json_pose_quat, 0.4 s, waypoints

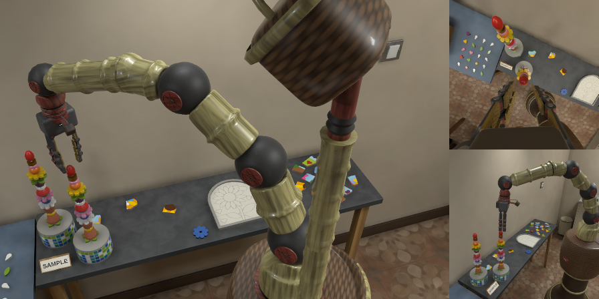R 721 -101 1180, 3 -2 -100, -49 -87 0, 44. Base. Camera -21 705 2047, 24 -73 -64, -95 -30 -1
{"arm": {"position": [0.721, -0.101, 1.180], "rotation": [0.006, 0.968, -0.252, 0.019], "gripper": 0.044}, "base": [0.000, 0.000, 0.000]}

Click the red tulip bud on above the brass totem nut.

{"arm": {"position": [0.649, -0.060, 1.188], "rotation": [0.023, 0.964, -0.251, 0.087], "gripper": 0.070}}
